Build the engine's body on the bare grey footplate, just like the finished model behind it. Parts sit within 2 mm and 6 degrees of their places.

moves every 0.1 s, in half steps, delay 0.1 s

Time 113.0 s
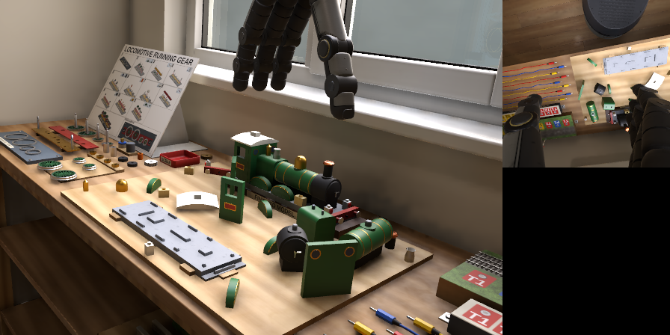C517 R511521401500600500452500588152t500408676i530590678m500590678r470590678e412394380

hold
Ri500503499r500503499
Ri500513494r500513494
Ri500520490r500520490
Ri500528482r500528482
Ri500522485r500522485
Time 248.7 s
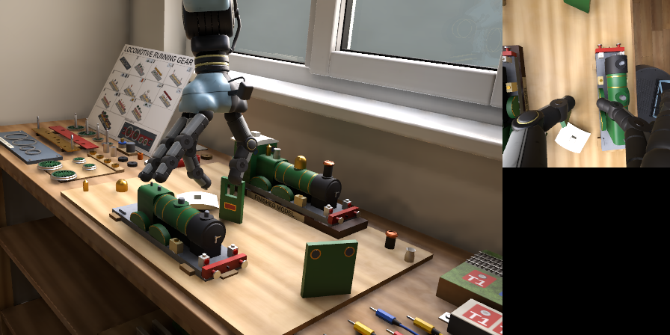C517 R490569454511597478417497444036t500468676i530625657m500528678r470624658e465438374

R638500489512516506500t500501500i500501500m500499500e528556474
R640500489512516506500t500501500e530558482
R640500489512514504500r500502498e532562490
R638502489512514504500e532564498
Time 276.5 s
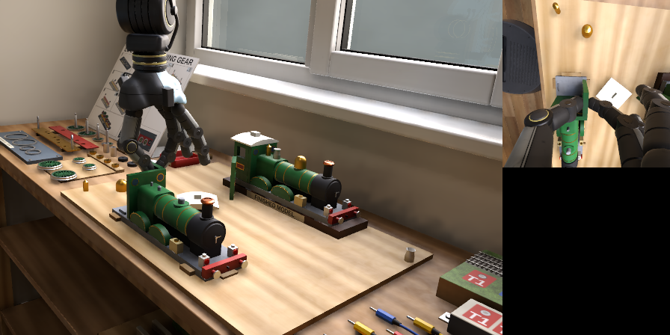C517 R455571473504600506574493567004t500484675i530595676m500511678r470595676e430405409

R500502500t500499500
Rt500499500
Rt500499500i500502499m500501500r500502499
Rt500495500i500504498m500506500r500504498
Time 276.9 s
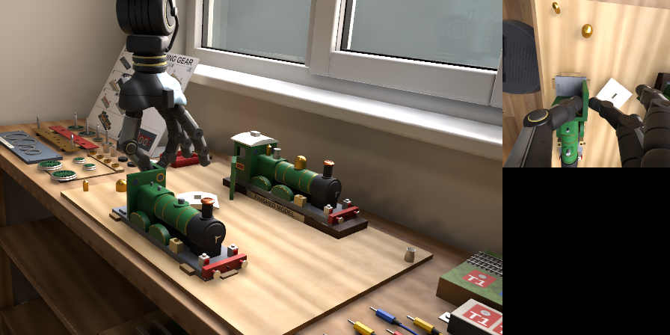C517 R455572473504600506574493567007t500482675i530595676m500513678r470595676e430405410

Rt500493500i500516491m500509500r500515492
Rt500495500i500520489m500507500r500520488
Rt500498500i500517490m500503500r500519488
Ri500512492r500515489
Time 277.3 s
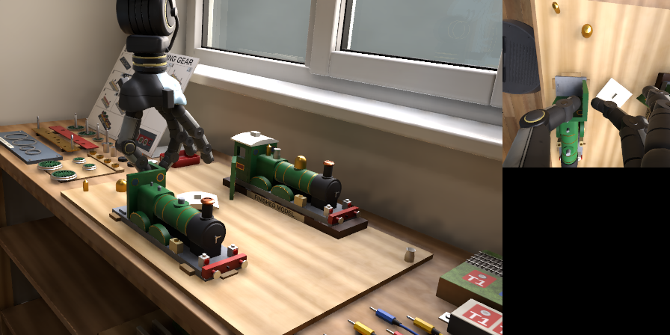C517 R455572473504600506574493567019t500477675i530608669m500520678r470607670e430405410

R498496502t500497500i500510492m500504500r500510492
R496490504t500493500m500508500
R486478516500494502500t500491500i500505495m500509500r500504497e494494488
R472466532498488502500i500503498e488492490
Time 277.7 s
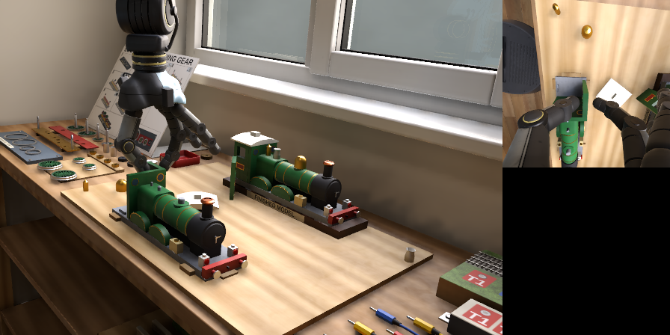C517 R454571473504600506574493567026t500474676i530622659m500523678r470622659e429405409

R454474552498482502500t500496500e492498514
R437502571498478502500e506512546
R431536581496476502500e521530576
R431562581496474502500
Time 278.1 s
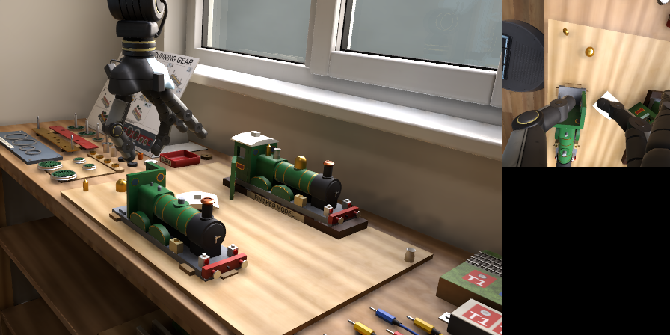C517 R444568485502600505565495576038t500468676i530625657m500530678r470625657e430406416

R441568567498478502500
R456560550500482502500
R474544530500490500500
R488526514
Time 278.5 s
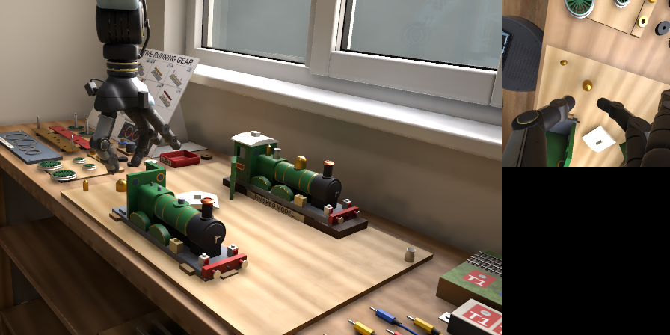C517 R433581497500600503553498585039t500468676i530625657m500530678r470625657e434415432

R496510506
hold
hold
hold
